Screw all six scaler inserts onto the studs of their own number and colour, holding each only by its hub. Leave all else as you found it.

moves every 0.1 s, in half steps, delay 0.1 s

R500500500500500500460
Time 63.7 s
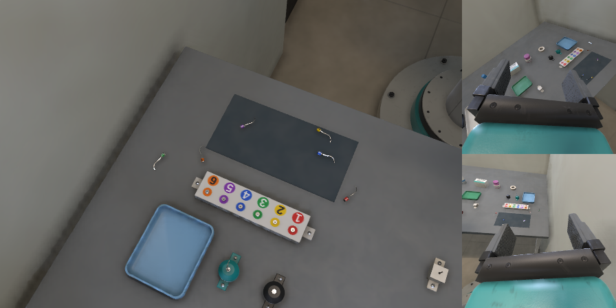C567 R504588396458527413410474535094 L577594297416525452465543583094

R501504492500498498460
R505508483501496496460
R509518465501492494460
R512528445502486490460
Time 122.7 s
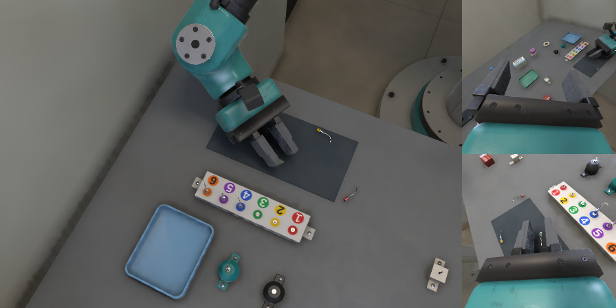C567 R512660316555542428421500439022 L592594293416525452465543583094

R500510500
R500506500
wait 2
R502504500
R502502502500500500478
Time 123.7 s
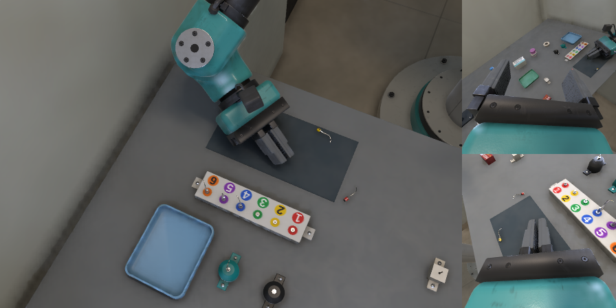C567 R512661316556541428421500438004 L592594293416525452465543583094

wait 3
R500494498
R500486498502500502500
R500472498500498508500
R498466498499492518500
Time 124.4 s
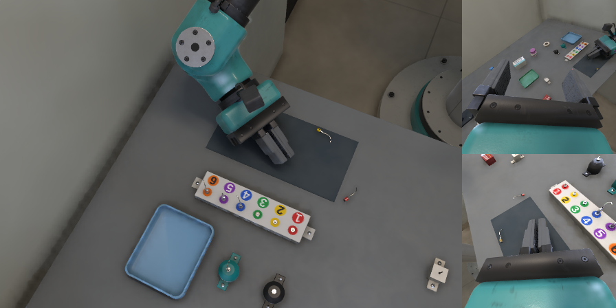C567 R512660316556542428421500438004 L592594293416525452465543583094

R499466496498484532500
R498466491499478547500
R496472487499470559500
R494478487498462565500
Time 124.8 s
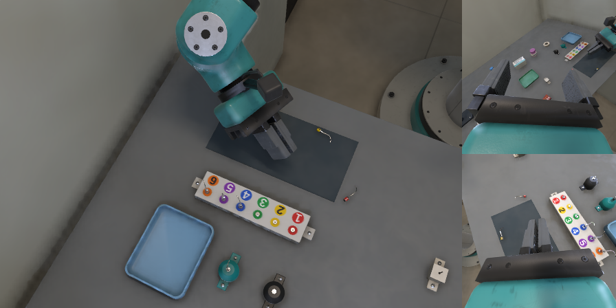C567 R511653315552554434431482430004 L592594293416525452465543583094

R494482487497458569500
R492484488500456567500
R492488486502452565500
R490492488502450564500
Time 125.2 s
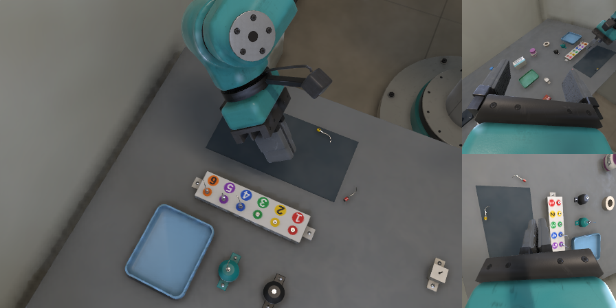C567 R510648312538576447472455415004 L592594293416525452465543583094

R492496488503446562500
R492500486505444558500
R490504486508444554500
R492508486508442554500
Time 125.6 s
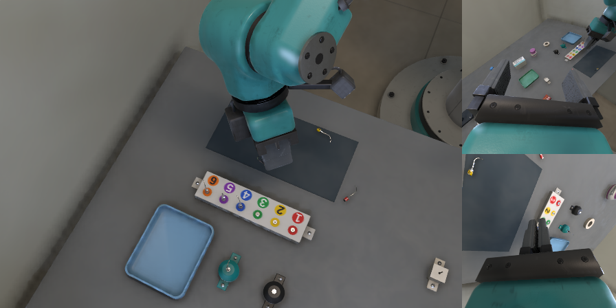C567 R508647310518590460529457414004 L592594293416525452465543583094

R492510486509440550500
R493514484512440547500
R492520480511448541500
R490524476508458532500
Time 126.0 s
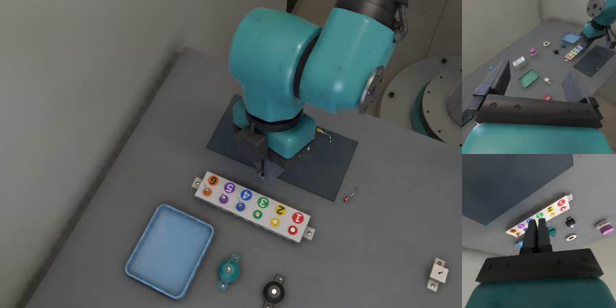C567 R506649307497596471575483437004 L592594293416525452465543583094

R488532477507472520500
R490530478504484511500
R493524482
R496516489500498502500
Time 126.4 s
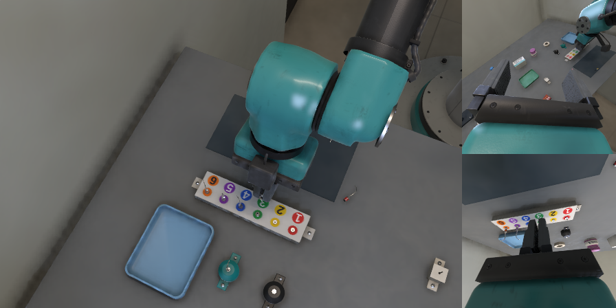C567 R504655302488596474590500456004 L592594293416525452465543583094

R497510493
R499506496
R498504498
hold
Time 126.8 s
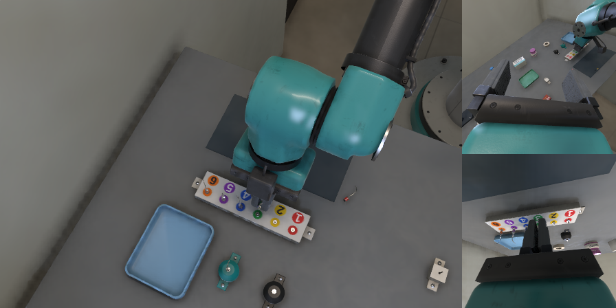C567 R503658300487596474590500457004 L592594293416525452465543583094

hold
hold
R496508497
R495514493500502500500
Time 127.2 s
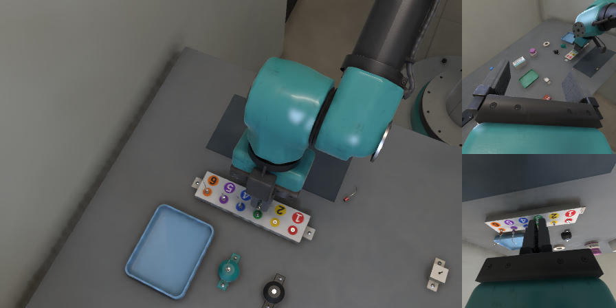C567 R503658300487596474590500457004 L592594293416525452465543583094

R497516495
R498512498
R500508500502500498500
R502504502507500495500
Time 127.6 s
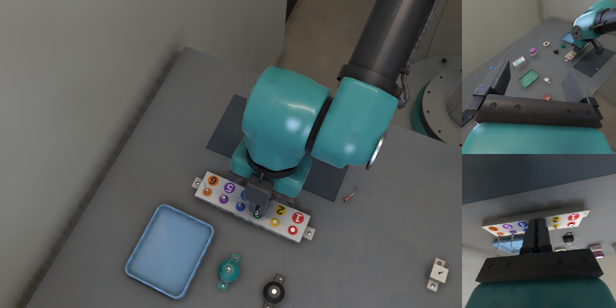C567 R502661299487596474590500456005 L592594293416525452465543583094

R501506504511500496500
R501508504511500496500
hold
R501508504505500497500
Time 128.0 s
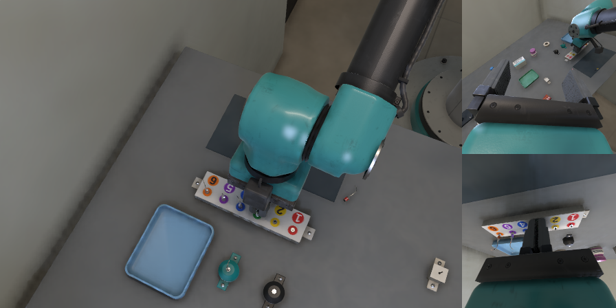C567 R502661299489597479590500456004 L592594293416525452465543583094

hold
hold
R503508507502500498507
R502508509
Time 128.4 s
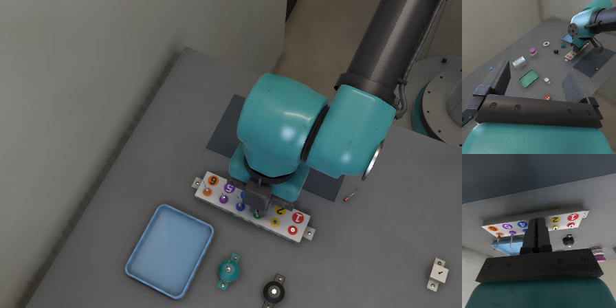C567 R502661299490597479590500456003 L592594293416525452465543583094

R501508506
R500508502
R500508500
hold
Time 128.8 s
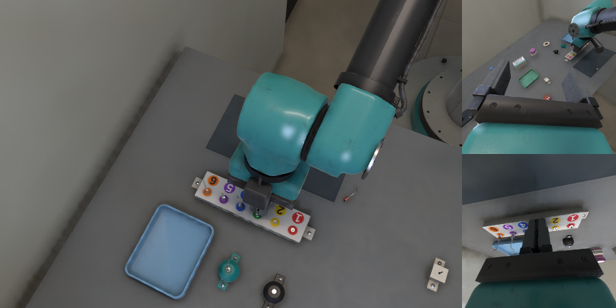C567 R502661299490597480590500456004 L592594293416525452465543583094

hold
R502508500502516498490
R504506499502532498500
R505506497502538498500
